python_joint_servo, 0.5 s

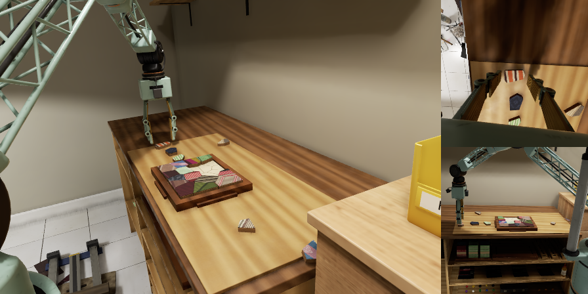R joints -61 52 72 0 56 -25, 494 833 859, 0 -1 -100, 100 -7 0, 79. Torso joints 35. Base. Camera 234 -412 1230, 37 87 -33, 91 -41 -7
arm.servo_j([-1.063, 0.913, 1.257, -0.001, 0.977, -0.434])
arm.gripper.move(0.079)
torso.move(0.035)
base.move(0.000, 0.000, 0.000)

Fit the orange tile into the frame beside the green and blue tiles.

arm.servo_j([-1.063, 0.926, 1.266, 0.000, 0.953, -0.437])
